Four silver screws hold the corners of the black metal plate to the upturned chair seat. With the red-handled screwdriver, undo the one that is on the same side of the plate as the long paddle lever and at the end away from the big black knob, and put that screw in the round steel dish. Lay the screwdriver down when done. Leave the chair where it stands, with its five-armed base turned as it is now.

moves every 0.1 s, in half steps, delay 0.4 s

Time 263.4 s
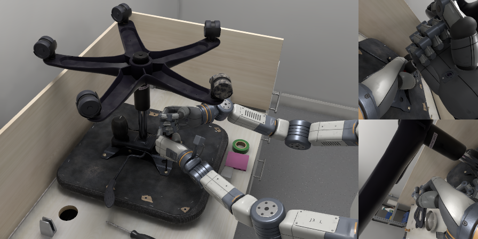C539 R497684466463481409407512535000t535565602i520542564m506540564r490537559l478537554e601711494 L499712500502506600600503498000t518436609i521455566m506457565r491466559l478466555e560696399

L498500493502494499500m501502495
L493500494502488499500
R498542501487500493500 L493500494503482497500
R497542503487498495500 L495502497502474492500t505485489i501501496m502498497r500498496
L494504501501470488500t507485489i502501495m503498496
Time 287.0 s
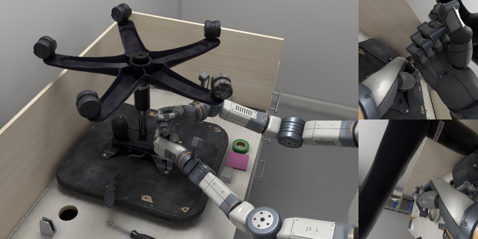C539 R496683464478478405403515519000t535565602i520542564m506540564r490537559l478537555e594707491 L497710498499501600600500501000t517436610i520456568m506462570r491468563l480469585e559700396

Lt500494496i499500494r500497498
Lt501492495i498500494m499500493
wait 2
R498518501
R498528500
R496536499
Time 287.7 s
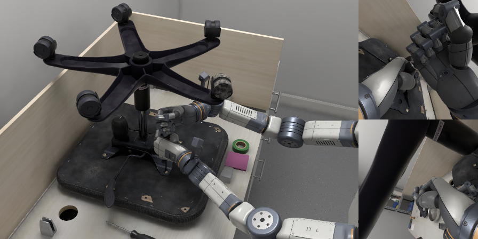C539 R496682464478478405403516519000t535565602i520542564m506540564r490537559l478537555e594707491 L498710498500501600600500500000t517438610i521456567m505462567r491465561l481472580e559700396

R496544501
R495546505 Lt501494498i501502496m501498497
R496544507 Lt502491494i501502495m502498496
Rl500501500 Lt503489493i502502495
Lt503488492i501501494m502499494r499497498
L487504509t503487491i501500494m501500493
